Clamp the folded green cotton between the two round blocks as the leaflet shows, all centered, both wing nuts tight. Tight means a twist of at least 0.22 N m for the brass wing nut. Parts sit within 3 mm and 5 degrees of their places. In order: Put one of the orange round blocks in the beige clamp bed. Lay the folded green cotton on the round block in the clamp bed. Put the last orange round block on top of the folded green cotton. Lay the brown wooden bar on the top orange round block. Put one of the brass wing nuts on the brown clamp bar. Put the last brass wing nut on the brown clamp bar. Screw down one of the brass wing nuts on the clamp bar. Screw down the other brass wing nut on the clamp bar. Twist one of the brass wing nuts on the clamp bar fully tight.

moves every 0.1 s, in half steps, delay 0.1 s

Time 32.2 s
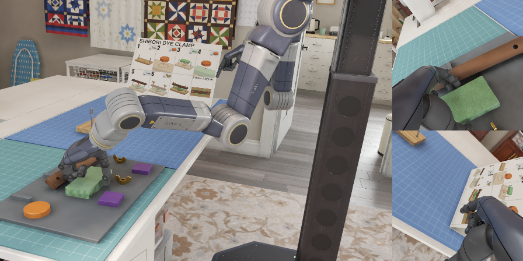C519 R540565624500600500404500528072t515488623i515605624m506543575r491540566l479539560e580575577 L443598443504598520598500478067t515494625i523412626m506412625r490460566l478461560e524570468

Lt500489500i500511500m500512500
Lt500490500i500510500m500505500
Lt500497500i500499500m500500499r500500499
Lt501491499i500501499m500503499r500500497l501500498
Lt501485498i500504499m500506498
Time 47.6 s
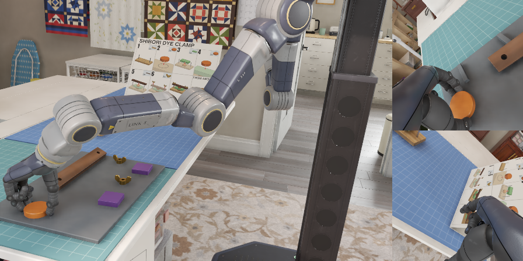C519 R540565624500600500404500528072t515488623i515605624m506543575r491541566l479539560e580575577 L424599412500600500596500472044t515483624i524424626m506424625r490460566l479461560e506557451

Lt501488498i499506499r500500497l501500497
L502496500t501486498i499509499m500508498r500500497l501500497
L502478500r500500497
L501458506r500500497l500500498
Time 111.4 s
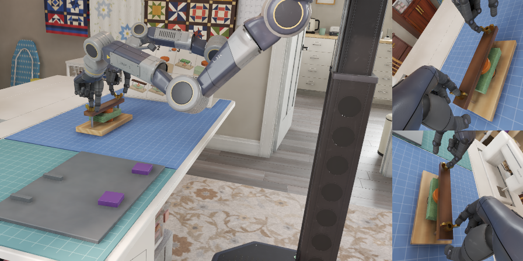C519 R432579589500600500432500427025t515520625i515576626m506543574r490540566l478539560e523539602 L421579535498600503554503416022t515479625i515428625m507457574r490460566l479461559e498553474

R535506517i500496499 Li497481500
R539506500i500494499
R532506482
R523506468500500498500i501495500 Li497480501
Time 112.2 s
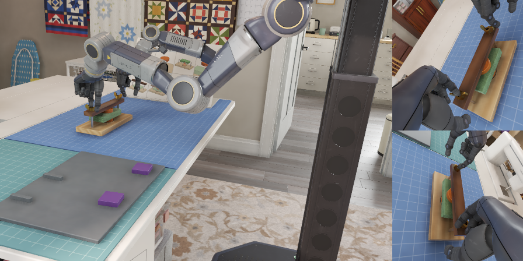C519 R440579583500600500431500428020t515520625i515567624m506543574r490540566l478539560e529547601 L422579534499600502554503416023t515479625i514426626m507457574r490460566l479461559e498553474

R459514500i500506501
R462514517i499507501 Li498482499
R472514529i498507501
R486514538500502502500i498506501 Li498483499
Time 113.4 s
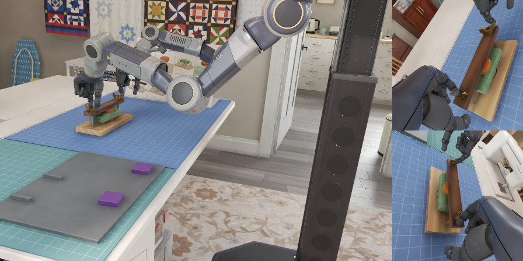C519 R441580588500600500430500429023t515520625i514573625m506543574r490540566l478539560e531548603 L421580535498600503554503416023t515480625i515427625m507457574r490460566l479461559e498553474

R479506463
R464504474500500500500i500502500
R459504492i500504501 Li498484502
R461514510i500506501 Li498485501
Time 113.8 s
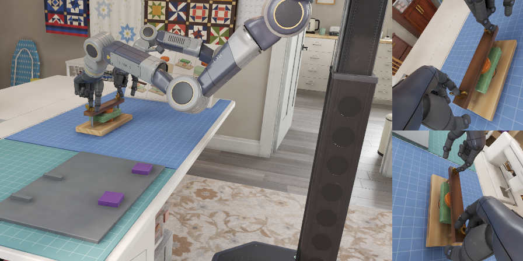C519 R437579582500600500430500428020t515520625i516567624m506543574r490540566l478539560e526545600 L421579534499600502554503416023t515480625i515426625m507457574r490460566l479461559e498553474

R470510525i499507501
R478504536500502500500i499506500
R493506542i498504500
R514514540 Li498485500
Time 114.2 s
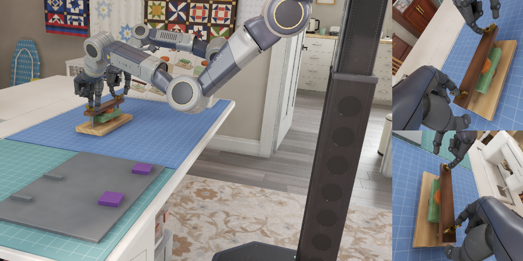C519 R431579587500600500430500429025t515520625i516576625m506543574r490540566l478539560e523539601 L421579534499600503554503416023t515480625i515426626m507457574r490460566l479461559e498553474

R528510530i499498500
R536506514i500495500
R537504497i501493500
R533504480i501492500
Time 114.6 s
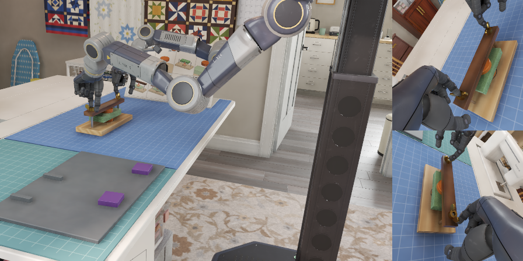C519 R438580591500600500430500429026t515520625i514579626m506543574r490540566l478539560e529546604 L421579535498600503554504416022t515480625i515427626m507457574r490460566l479461559e498553474

R519504465i501493500
R503506458i501495499
R486506460500500500500
R470504469
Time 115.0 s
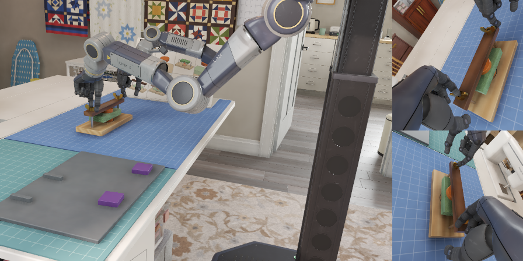C519 R441580585500600500429500429021t515520625i515568625m506543574r490540566l478539560e531549601 L421579535498600503554504416023t515480625i515427626m507457574r490460566l479461559e498553474

R462504486i500504501
R458512504i500505501 Li498484500
R465512519i500506501
R473504533500502500500i499506501
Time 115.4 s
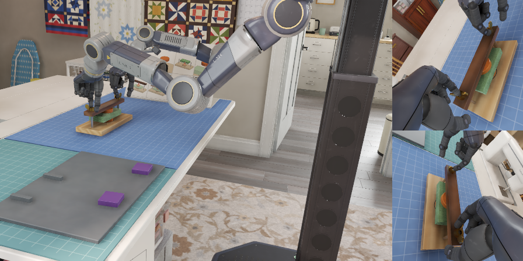C519 R434581582500600500430500429021t515520625i516569625m506543574r490540566l478539560e524542599 L421579535498600503554503416023t515480625i515426626m507457574r490460566l479461559e498553474

R488506540 Li498485500
R508512540i498502500 Li498486500
R524506533
R534506521i499497499
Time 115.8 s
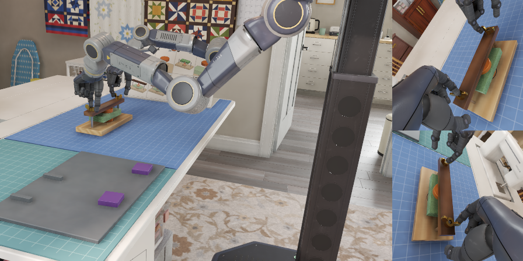C519 R433580590500600500429500430026t515520625i515579626m506543574r490540566l478539560e525542602 L421580535498600503554503416023t515480625i515426625m507457574r490460566l479461559e498553474

R536504503i500494499e533528517
R536504485i501493499
R525504470i502493500
R510506461i502494500
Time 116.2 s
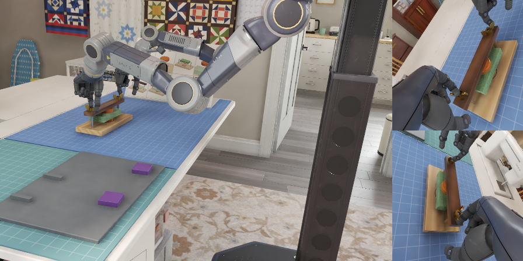C519 R440581590499600500429500430025t515520625i514577625m506543574r490540566l478539560e531547604 L421580535498600503554503416023t515480625i515427625m507457574r490460566l479461559e498553474

R494506458i501496500 Li498484501
R477504465500500500500i501499500
R463504480i500502500 Li498484501
R458504497i500504501
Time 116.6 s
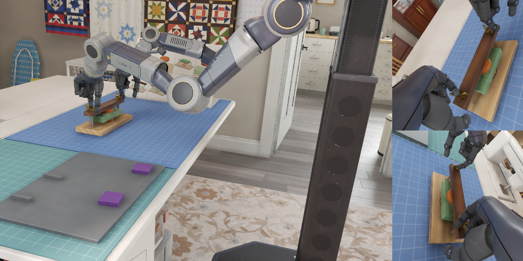C519 R439581582500600500428500430020t515520625i516567625m506543574r490540566l478539560e528547601 L421580535498600503554503416023t515480625i515427625m507457574r490460566l479461559e498553474

R463508509i499506501 Li498485501
R476514516i499507501 Li498485501
R483504513500502500500i499506501
R490502500i498506500
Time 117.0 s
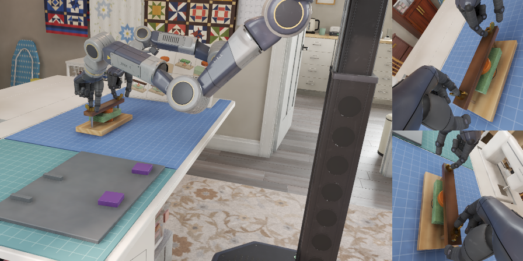C519 R433581583500600500429500430022t515520625i516572625m506543574r490540566l478539560e524542600 L422579534498600503554503416023t515480625i514425626m507457574r490460566l479461559e498553474

R495510493i498503500
Li499486501
Ri500499500
Ri501497500
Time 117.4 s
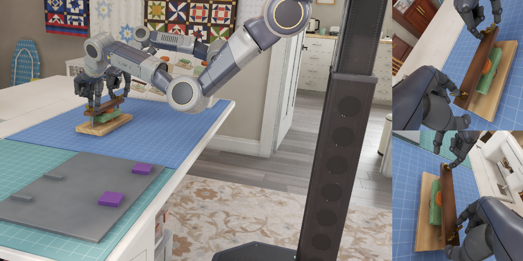C519 R432581582500600500428500430025t515520625i514576626m506543574r490540566l478539560e524542599 L421579535498600503554504416023t515480625i515427626m507457574r490460566l479461559e498553474

Li499484500
R498502500500496500500t500506500i500494500
R496502499500490500500i500494500
R494502499500488500500t500506500i500494500 Li498484500
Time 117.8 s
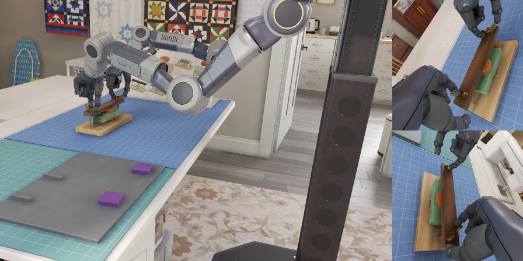C519 R432581582500600500430500429020t515523625i515572626m506543574r490540566l478539560e524542599 L421579535498600503555504416023t515480625i515427626m507457574r490460566l479461559e498553474

R495502497500488500500t500505500i500494500
R494502499500488500500t500505499i500494499m500500499r500500499l501500499
R496504499500490500500t500511497i501489497m500500497r500500497l501500498
R496504499500512498500t500511497i501489497l501500497
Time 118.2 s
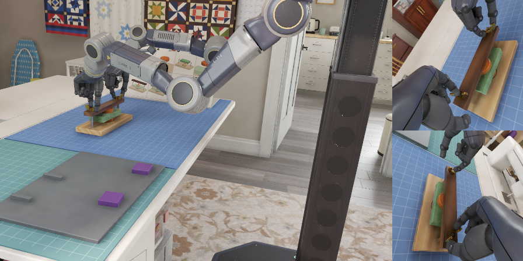C519 R431580582500600500437500422008t515531624i516563625m506543573r490540565l479539559e521538599 L421579535498600503554504416023t515480625i515427625m507457574r490460566l479461559e498553474

R498504502500550498500t500505499i500495499m500500497r500500497
R500504502500574500500m500500497r500500497l501500497
R500504502500578500500t502502500i500498500m500500497r500500497
R498504502500576500500t502500500i500498500m500500497l500501498
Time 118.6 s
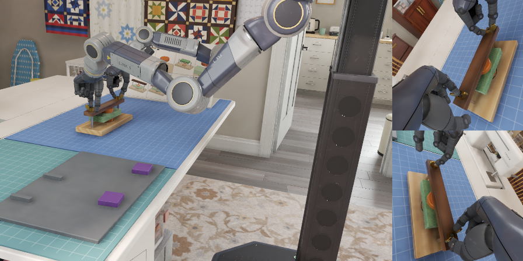C519 R431580582500600500409500459005t513533624i516562625m506543569r490540561l479539555e528548598 L421580535498600503554504416023t515480625i515426625m507457574r490460566l479461559e498553474

R498504502500574500500r500501498
R498506500500572500500i500498499r500501499
R498506500500570500500m500500501r500501500
R498504502500566500500t503500500i500499500l500500501
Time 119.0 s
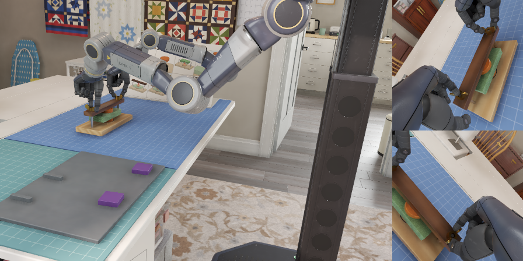C519 R431580582500600500400500506006t513532624i516562625m507543567r490541560l479540554e531552595 L421580535498600503554504416023t515480625i515427625m507457574r490460566l479461559e498553474

R498504502500564498500t503500500i499500500m500500502r500500501e482488480
R500504502500562498500t503499500m500500502r500500502l500500502 Li499484501
R500504502500560500500i499501500m500500502
R500504502500558500500m500500502r500500502l501500502
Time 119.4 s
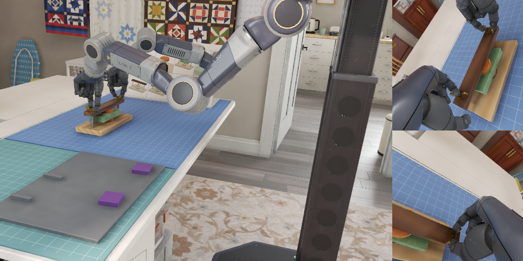C519 R431580582500600500417500556007t512531623i516562625m507543570r490541562l478540556e527551588 L421579535498600503554504416023t515480625i515426625m507457574r490460566l479461559e498553474

R498504502500556500500m500500502 Li499485501
R498504502500552500500
R500504500500550498500t503500501r500500501l500499501
R500504500500548498500m500500501
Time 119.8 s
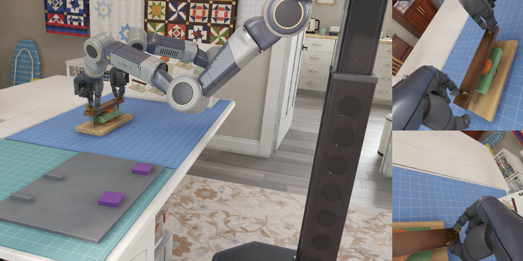C519 R431580582500600500446500584007t512531624i516562625m507543572r490541564l479540558e520545581 L421579535498600503555504416023t515480625i515426625m507457574r490460566l479461559e498553474

R500504502500544500500
R500504502500534500500
Li498485501
hold
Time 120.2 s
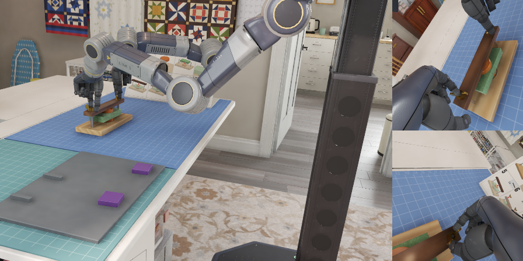C519 R431580582500600500467500595007t511531624i516563625m507543572r490541564l479539558e516539576 L421579535498600503555504416023t515480625i515427625m507457574r490460566l479461559e498553474

Ri499501500
hold
R500504500500508500500
R500504498500518502500r500499501
R502504498499524506500
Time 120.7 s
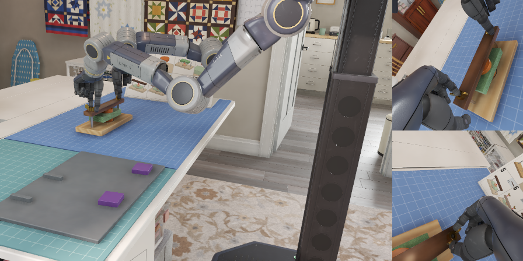C519 R431580582499600500471500596007t511531624i516563625m507543572r490541564l479539558e515538575 L421579535498600503554504416023t515480625i515427626m507457574r490460566l479461559e498553474

R502504498498528510500
R502506498497528514500
R502506498497528514500 Li499485500
R504504499499528514500
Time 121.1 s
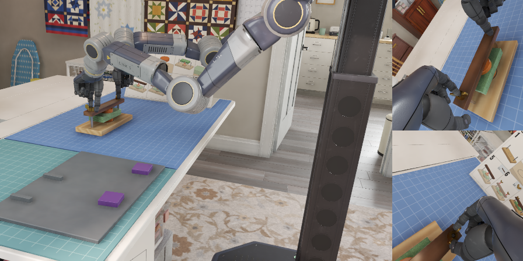C519 R431580581490600500491500600007t510531624i516564625m507543572r490540565l479539558e515537573 L421579535498600503554504416023t515480625i515427626m507457574r490460566l479461559e498553474

R504506499499528514500
R502506498500522512500
hold
Li498485501
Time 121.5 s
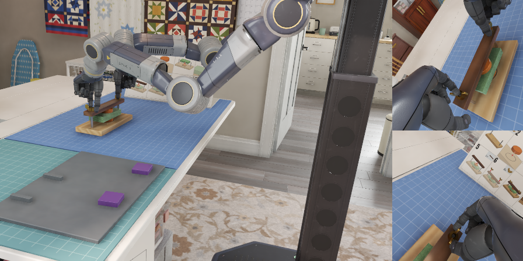C519 R431580581481598502508499600007t510531624i516564625m507543572r490540565l479539558e515538572 L421580535498600503555504416023t515480625i515426625m507457574r490460566l479461559e498553474

hold
hold
R502506498499512506500
R502506498501524515500
R503506496503528517500 Li499486502
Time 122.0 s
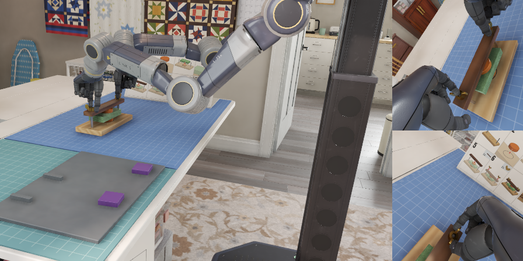C519 R432580582477597504515500599007t510531624i516564625m507543572r490540565l479539558e515538571 L421580535498600503554504416023t515480625i515426625m507457574r490460566l479461559e498553474

R503506496503528517500
R503506496503528515500
R503506496503528513500
R503506496502518509500
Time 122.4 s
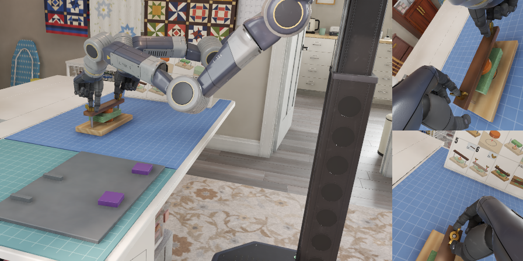C519 R432580582467594512535500594008t509531624i516564625m507543572r490540565l479539558e514536568 L421579535498600503555504416023t515480625i515427626m507457574r490460566l479461559e498553474

hold
R500506498
hold
R498504502500500500500 Li498485500
hold
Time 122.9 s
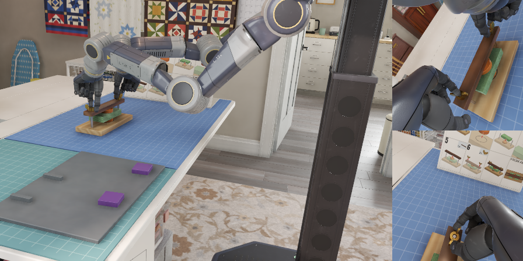C519 R432580581465593515539499592008t509531624i516564625m507543572r490540565l479539558e514535567 L421579535498600503555504416023t515480625i515427626m507457574r490460566l479461559e498553474

hold
R500504500
Rm500500501
R498504500497492493500t506499500i499501500l500500501
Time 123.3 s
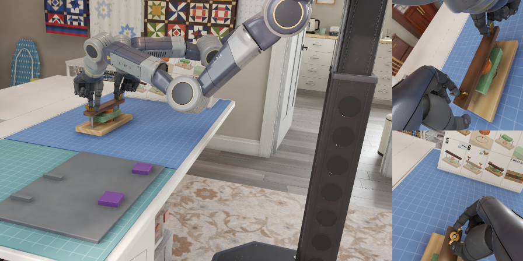C519 R432580582465593515539499592008t509531624i516563625m507543573r490540565l479539558e514536567 L421580535498600503554504416023t515480625i515426625m507457574r490460566l479461559e498553474

R498504500495478485500t506497500i499503500
R498504500494470480500t506495500i499504500m500500501r500500501
R496504501494468480500
R495504503496468481500t503497501i499503500 Li499486501
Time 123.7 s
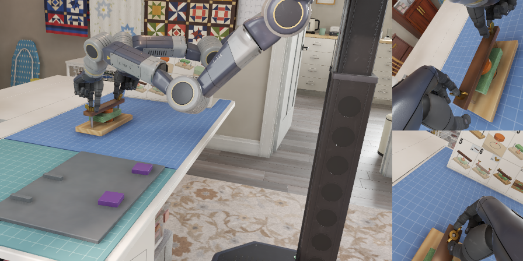C519 R432580581476597505519499598013t515527624i516567625m507543574r490540566l478539559e515537570 L421580535498600503554504416023t515480625i515426625m507457574r490460566l479461559e498553474

R496502501496468481500t501499500i499502500
R496490501497478487500
R495474503
R500478502500488500500t499500500i500499500
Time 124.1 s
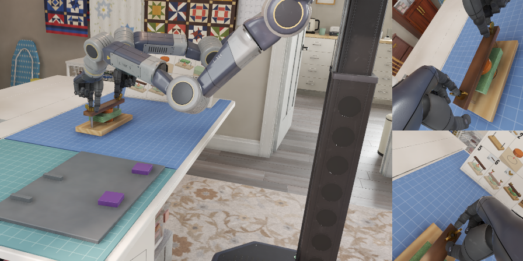C519 R432577581485599500503500600015t516526624i515568625m507543574r490540566l478539559e514537572 L421579535498600503555504416023t515480625i515426625m507457574r490460566l479461559e498553474

R502492502502474498500 Li499487501
R504504503503466496500
R502504502502464498500
R502504502502466498500
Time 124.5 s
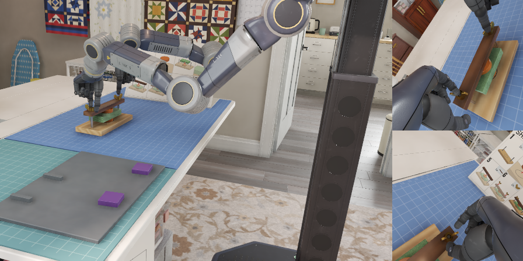C519 R433576581486599499479498598015t515526624i515567625m507543574r490540566l478539559e519544577 L421579535498600503555504416023t515480625i515426625m507457574r490460566l479461559e498553474

R502504502502466498500
R500504502502466498500
R500506502502466498500
R500504502502464498500
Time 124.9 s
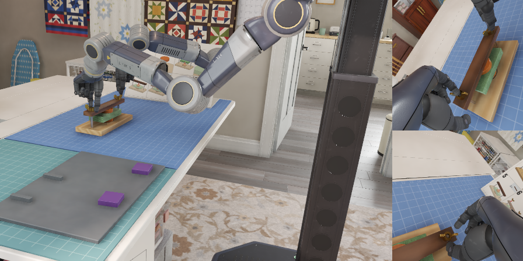C519 R433576581488599497454497589015t515526624i515567625m507543574r490540566l478539559e524549582 L421579535498600503555504416023t515480625i515426625m507457574r490460566l479461559e498553474

R502504502502464498500
R502504502502466498500
R500504502502466498500 Li498487501
R500504502502466498500
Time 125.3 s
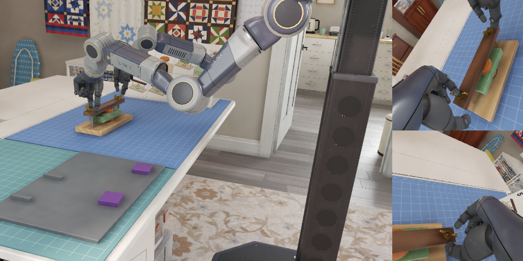C519 R434576582490599496432496573015t515526624i515567625m507543574r490540566l478539559e528553586 L421579535498600503555504416023t515480625i515426625m507457574r490460566l479461559e498553474

R502504502503466496500
R500504502503466496500e509502524
R500504502502466498500 Li499487501
R502504502502464498500
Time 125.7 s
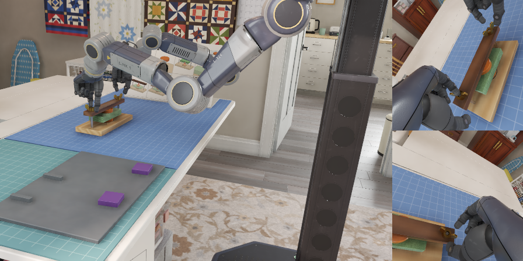C519 R434576582493600497415496552015t515526624i515567625m507543574r490540566l478539559e531554590 L421579535498600503554504416023t515480625i515427625m507457574r490460566l479461559e498553474

R500504502502464498500
R500504502502466498500
R502504500500466498500
R502504500500466498500
